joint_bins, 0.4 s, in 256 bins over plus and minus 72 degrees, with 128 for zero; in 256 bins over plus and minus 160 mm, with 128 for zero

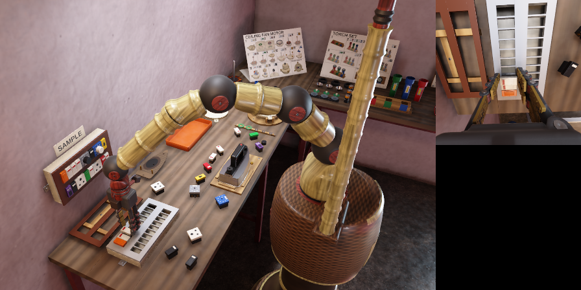R joints -31 42 25 65 0 47 -59, 637 370 78, 0 0 -100, -100 0 0, 43. Torso joints 262. Base. Camera -47 1026 1122, 35 -72 -61, -90 -44 0

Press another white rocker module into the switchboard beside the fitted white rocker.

128 132 128 126 128 127 128 63 128 128 128 128
